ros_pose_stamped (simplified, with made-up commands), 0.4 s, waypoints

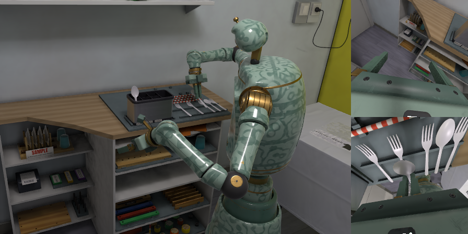R 330 -316 90, -24 33 -91, -80 -60 0, 8. L 534 298 93, 71 -41 -57, -49 -87 1, 110. Base. Camera 228 1472 782, 11 -90 -42, -99 -15 7
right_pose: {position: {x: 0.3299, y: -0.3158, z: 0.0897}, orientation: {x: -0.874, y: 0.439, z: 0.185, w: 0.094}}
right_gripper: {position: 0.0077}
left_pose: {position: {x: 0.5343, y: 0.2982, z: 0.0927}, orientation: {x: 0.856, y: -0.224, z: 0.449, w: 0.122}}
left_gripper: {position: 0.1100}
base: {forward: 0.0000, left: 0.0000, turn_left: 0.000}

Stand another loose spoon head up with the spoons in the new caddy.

right_pose: {position: {x: 0.3928, y: -0.2502, z: 0.1828}, orientation: {x: -0.896, y: 0.445, z: -0.016, w: -0.003}}
right_gripper: {position: 0.0058}
left_pose: {position: {x: 0.5348, y: 0.2986, z: 0.0923}, orientation: {x: 0.856, y: -0.224, z: 0.449, w: 0.122}}
